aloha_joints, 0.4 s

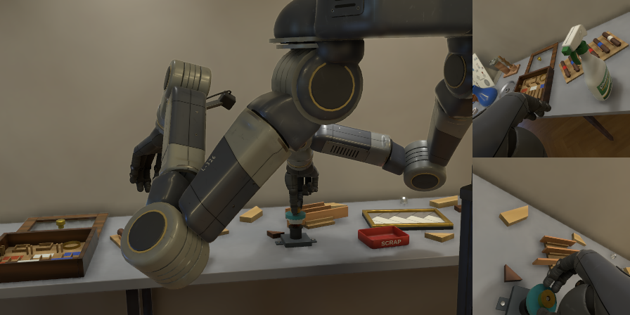R joints 23 43 -70 92 3 -108 90, 509 -141 94, 1 1 -100, 67 -74 0, 28, tips 15 25 124, 24 68 125, 6 68 125, -10 40 66, -21 39 59. L joints 68 50 -64 125 42 -98 28, 429 260 225, 0 0 -100, -100 0 0, 96, tips 15 12 123, 21 -106 124, 4 -106 125, -13 -107 122, -28 -104 102. Torso joints 564. Base. Camera -469 762 487, 79 -58 -20, -60 -80 -3
[1.192, 0.869, -1.118, 2.181, 0.736, -1.719, 0.488, 1.00, 0.015, 0.012, 0.123, 0.021, -0.106, 0.124, 0.004, -0.106, 0.125, -0.013, -0.107, 0.122, -0.028, -0.104, 0.102, 0.405, 0.756, -1.223, 1.602, 0.058, -1.884, 1.576, 0.30, 0.015, 0.025, 0.124, 0.024, 0.068, 0.125, 0.006, 0.068, 0.125, -0.010, 0.040, 0.066, -0.021, 0.039, 0.059, 0.564, 0.000, 0.000, 0.000]

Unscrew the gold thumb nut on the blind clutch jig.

[1.194, 0.868, -1.118, 2.181, 0.737, -1.719, 0.487, 1.00, 0.015, 0.012, 0.123, 0.021, -0.106, 0.124, 0.004, -0.106, 0.125, -0.013, -0.107, 0.122, -0.028, -0.104, 0.102, 0.325, 0.765, -1.163, 1.536, 0.049, -1.961, 1.677, 0.29, 0.015, 0.025, 0.124, 0.024, 0.068, 0.126, 0.006, 0.068, 0.125, -0.010, 0.040, 0.066, -0.022, 0.039, 0.059, 0.564, 0.000, 0.000, 0.000]
